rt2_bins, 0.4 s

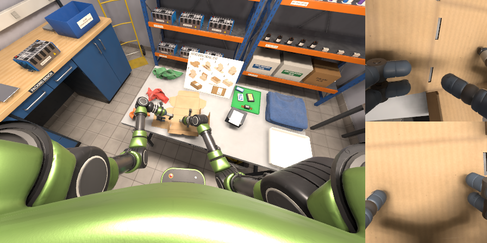R 518 -17 21, 38 -5 -92, -5 -100 3, 90, tips 0 -54 145, 12 52 147, -12 55 145. L 518 149 43, -1 -35 -94, -3 -94 35, 30, tips 0 24 129, 12 -23 130, -12 -23 131. Base. Camera 92 5 872, 45 3 -89, 6 -100 0

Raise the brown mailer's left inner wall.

0 128 128 128 128 128 128 77 128 128 128 128 128 128 128 128 128 129 130 129 127 128 128 196 128 128 128 128 128 128 128 128 128 128 128 128
